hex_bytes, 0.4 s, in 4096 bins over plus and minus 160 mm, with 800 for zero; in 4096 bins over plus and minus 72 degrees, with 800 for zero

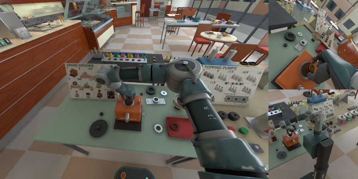R -36 444 353, 0 100 0, 100 0 7, 22, tips 15 21 124, 15 73 126, 7 43 74, -10 40 66, -22 39 60. Base. Head 6 46. Camera 632, 0 72 69, 100 0 0

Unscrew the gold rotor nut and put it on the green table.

7FF809811800800800F577FD8A180180876680B800800800800800800800800800800800800800800
